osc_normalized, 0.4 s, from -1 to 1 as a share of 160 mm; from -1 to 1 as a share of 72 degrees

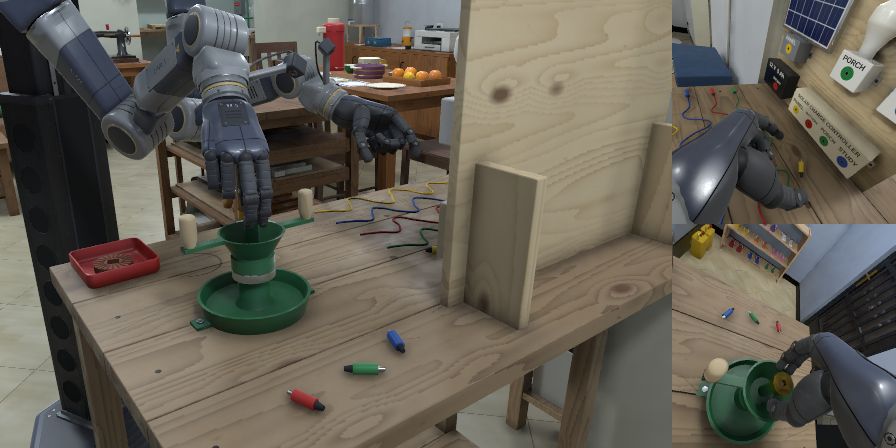R 548 -267 962, -1 0 -100, 70 -71 0, 40, tips 14 19 125, 24 74 126, 6 74 125, -10 41 64, -22 40 58. L 618 58 971, 58 -55 -60, -69 -72 0, 50, tips 15 -2 124, 15 -91 126, 6 -43 74, -10 -40 66, -22 -39 59. Base. Camera 947 -855 1209, -40 84 -36, 90 43 0

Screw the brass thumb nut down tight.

[0.001, 0.003, -0.001, 0.000, 0.001, 0.708, 0.16, 0.000, 0.000, 0.000, 0.000, 0.000, 0.000, 0.000, 0.000, 0.000, 0.000, -0.002, 0.008, 0.000, 0.000, 0.000, 0.000, 0.000, 0.000, 0.000, 0.000, 0.000, -0.05, 0.000, 0.000, 0.000, 0.000, 0.000, 0.000, 0.000, 0.000, 0.000, 0.000, 0.000, 0.000, 0.000, 0.000, 0.000, 0.000, 0.000, 0.000]
